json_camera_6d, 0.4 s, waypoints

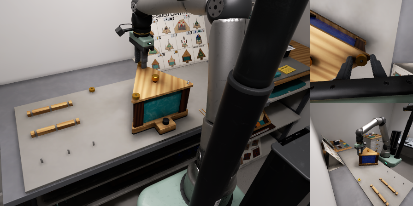R -57 -164 942, -6 77 63, -54 -56 63, 39. Base. Camera 660, 6 -77 -63
{"arm": {"position": [-0.057, -0.164, 0.942], "rotation": [-0.838, 0.305, -0.453, -0.543, -0.557, 0.629], "gripper": 0.039}, "base": [0.000, 0.000, 0.000]}

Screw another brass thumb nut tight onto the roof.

{"arm": {"position": [-0.057, -0.164, 0.942], "rotation": [-0.074, 0.633, -0.771, -0.996, -0.093, 0.019], "gripper": 0.000}, "base": [0.000, 0.000, 0.000]}
